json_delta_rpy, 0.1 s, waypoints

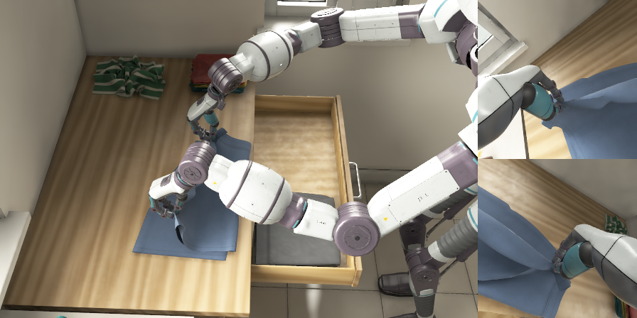R 819 -171 224, -27 8 -96, 94 -21 -28, 0, tips 20 53 151, 29 67 154, 6 68 153. L 915 167 260, -14 2 -99, -98 12 14, 0, tips 24 -52 151, 34 -69 154, 6 -66 152. Base. Camera 752 1209 1618, -2 -67 -74, -100 1 1

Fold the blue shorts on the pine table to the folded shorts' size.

{"right": {"position": {"x": 16.2, "y": -2.6, "z": -17.3}, "rotation": {"roll": 0.1, "pitch": 1.9, "yaw": -2.5}, "grip": 0.01, "thumb": {"thumb_x": 5.2, "thumb_y": 25.3, "thumb_z": -11.8}, "index": {"index_x": 0.2, "index_y": -18.6, "index_z": -8.6}, "middle": {"middle_x": 0.6, "middle_y": -7.7, "middle_z": -3.4}}, "left": {"position": {"x": 24.3, "y": -1.8, "z": -28.2}, "rotation": {"roll": -0.3, "pitch": -1.9, "yaw": 1.6}, "thumb": {"thumb_x": 0.8, "thumb_y": -24.4, "thumb_z": -11.3}, "index": {"index_x": -4.1, "index_y": 20.2, "index_z": -9.0}, "middle": {"middle_x": 0.5, "middle_y": 5.7, "middle_z": -2.9}}, "base": {"forward": -0.7, "left": 0.0, "turn_left": 0.0}}
